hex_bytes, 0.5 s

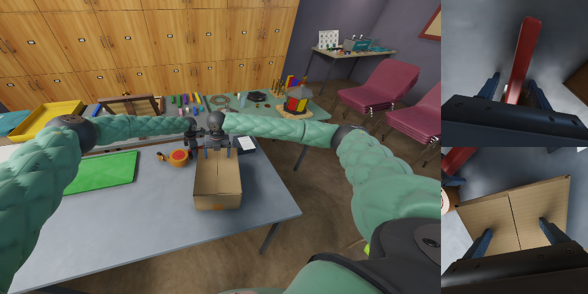R -17 605 580, 0 100 0, 100 0 3, 99. L -171 734 734, 0 100 0, 40 0 -92, 60. Base. Camera 751, 0 68 73, 100 0 0

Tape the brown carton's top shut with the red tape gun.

8008008008008008001788017F98017FB7FB800D7E800800800
